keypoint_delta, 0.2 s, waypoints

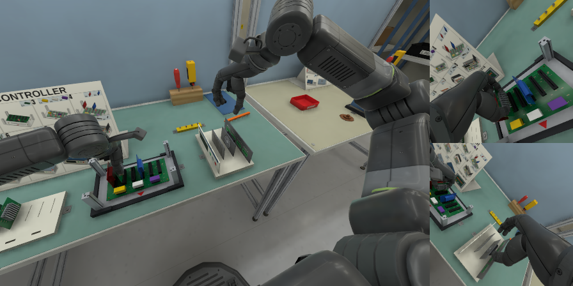R 42 233 389, 0 100 0, -68 0 74, 46, tips 15 16 124, 24 77 125, 6 78 125, -10 40 66, -21 40 60. L -303 419 311, -7 99 -12, 40 -8 -91, 21, tips 15 -22 124, 15 -71 125, 7 -45 62, -10 -43 56, -22 -41 51. Base. Camera 504, 2 70 71, 100 -2 0

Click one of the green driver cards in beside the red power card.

R500500500497500503503500497t500500500i500500500m500500500r500500499l500500500 L500503499494501517507498489t503472491i504529490m500501501r500500500l500500500 B500500500
